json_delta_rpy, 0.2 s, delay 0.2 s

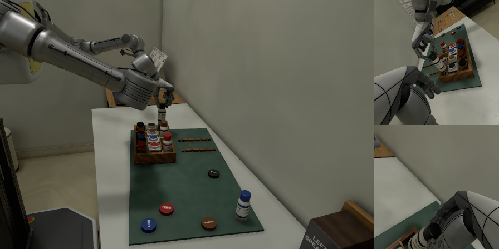R 619 68 185, -1 0 -100, 97 23 -1, 23, tips 15 30 134, 26 70 136, 7 68 135, -12 47 60. L 573 310 211, 0 0 -100, -34 94 0, 60, tips 12 -13 134, 26 -89 136, 7 -89 135, -11 -44 71. Base. Camera 310 -1050 636, 33 84 -43, 94 -34 7

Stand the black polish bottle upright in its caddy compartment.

{"right": {"position": {"x": -0.4, "y": 0.8, "z": 0.0}, "grip": 0.08}, "left": {"position": {"x": -0.1, "y": 0.3, "z": -0.1}}}
